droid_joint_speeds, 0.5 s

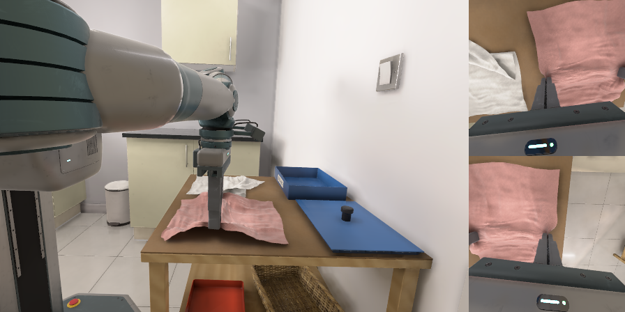R joints 96 44 -92 119 -85 90 -99, 525 -200 42, 0 0 -100, -12 -99 0, 2. L joints 110 14 -109 107 105 -72 88, 523 -7 41, 0 1 -100, 1 -100 -1, 2. Torso joints 549. Base. Camera 552 -689 278, 2 98 -18, 100 -1 4

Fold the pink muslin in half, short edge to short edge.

[0.08, 0.04, 0.04, 0.24, 0.11, 0.02, 0.78, 1.00, 0.10, 0.02, 0.05, 0.22, 0.06, 0.02, 0.16, 1.00, 0.001, 0.000, 0.000, 0.000]
